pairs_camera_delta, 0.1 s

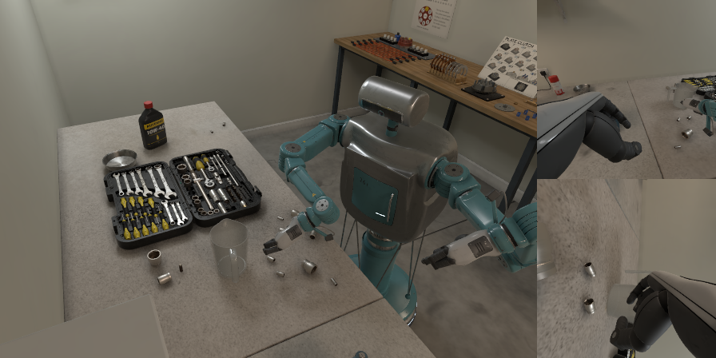R 4 214 1235, -58 34 74, -63 39 -67, 15, tips 17 25 106, 17 69 107, 7 43 74. L 386 182 902, -36 36 86, 81 -33 48, 17, tips 15 -24 124, 15 -70 126, 7 -43 74. Base. Camera 1807, 1 -82 -57

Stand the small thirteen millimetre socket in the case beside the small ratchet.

R: position x=+1 y=-1 z=+0 rotation rx=-0.1 ry=-0.1 rz=-0.1 grip=+1 thumb thumb_x=+0 thumb_y=-1 thumb_z=+0 index index_x=+0 index_y=+0 index_z=+0 middle middle_x=+0 middle_y=+0 middle_z=+0 | L: position x=+0 y=+0 z=+0 grip=-1 thumb thumb_x=+0 thumb_y=+0 thumb_z=+0 index index_x=+0 index_y=+1 index_z=+0 middle middle_x=+0 middle_y=+0 middle_z=+0 | base forward=+0 left=+0 turn_left=+0.0
